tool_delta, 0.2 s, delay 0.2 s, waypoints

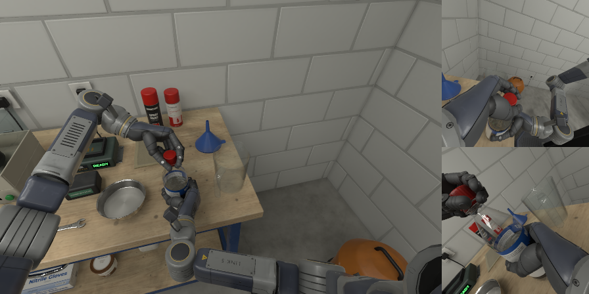R -147 543 412, -68 21 71, 72 -1 69, 44, tips 16 19 123, 21 78 124, 4 79 125, -12 84 122, -27 93 108. L -123 405 374, 43 61 -67, -84 0 -54, 8, tips 15 -37 125, 24 -61 126, 7 -59 126, -10 -40 66, -21 -39 60. Camera 1535, 0 68 74, 100 0 0

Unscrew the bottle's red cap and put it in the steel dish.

R500500500500500501483t504548480i500474494m500478494r501489499l500494502 L502499502506499496492t507453467i495527487m497529482r500499496l501500497
